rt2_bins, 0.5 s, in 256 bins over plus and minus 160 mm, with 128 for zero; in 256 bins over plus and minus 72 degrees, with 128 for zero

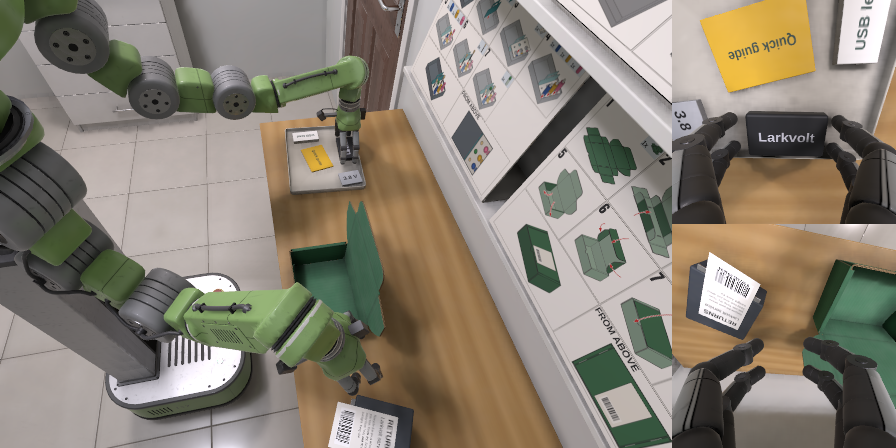R 503 -399 192, 40 7 -92, -17 98 0, 44, tips 18 -30 147, 18 30 147, -18 30 147, -18 -31 147. L 642 281 26, 0 0 -100, 7 100 0, 105, tips 18 61 147, 18 -60 147, -18 -60 147, -18 60 147. Base. Camera 400 -594 862, 15 57 -81, 98 -20 4

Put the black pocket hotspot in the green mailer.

0 128 128 128 128 128 128 167 128 128 128 128 128 128 128 128 128 128 128 128 128 128 123 128 128 128 65 128 121 128 128 134 128 128 134 128 128 123 128 128 128 128
